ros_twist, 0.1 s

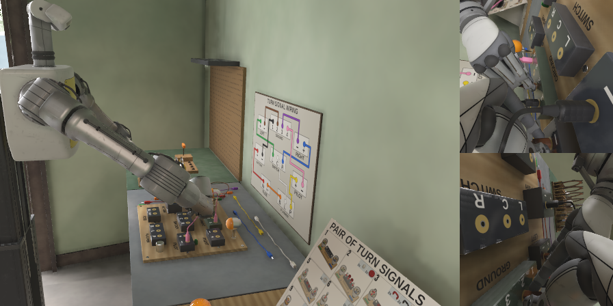R 599 13 55, 61 29 -74, -40 92 3, 0, tips 17 40 133, 18 61 135, 7 48 68, -11 47 61. L 581 124 57, 66 18 -73, -34 94 -8, 0, tips 17 -39 134, 17 -60 135, 7 -49 67, -11 -46 60. Base. Camera 280 -1317 680, 28 92 -27, 96 -28 3

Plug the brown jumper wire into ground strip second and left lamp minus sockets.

right_twist: {linear: {x: 0.003, y: -0.003, z: 0.012}, angular: {x: 0.00, y: 0.00, z: 0.00}}
right_gripper: {position: 0.000}
right_thumb: {thumb_x: -0.015, thumb_y: -0.105, thumb_z: 0.059}
right_index: {index_x: -0.019, index_y: 0.103, index_z: 0.064}
right_middle: {middle_x: 0.000, middle_y: 0.000, middle_z: 0.000}
right_ring: {ring_x: 0.000, ring_y: 0.000, ring_z: 0.000}
left_twist: {linear: {x: 0.006, y: -0.001, z: 0.014}, angular: {x: 0.00, y: 0.00, z: 0.00}}
left_gripper: {position: 0.000}
left_thumb: {thumb_x: -0.015, thumb_y: 0.105, thumb_z: 0.055}
left_index: {index_x: -0.022, index_y: -0.103, index_z: 0.064}
left_middle: {middle_x: 0.000, middle_y: 0.000, middle_z: 0.000}
left_ring: {ring_x: 0.000, ring_y: 0.000, ring_z: 0.000}
cmd_vel: {linear: {x: 0.000, y: 0.000}, angular: {z: 0.00}}
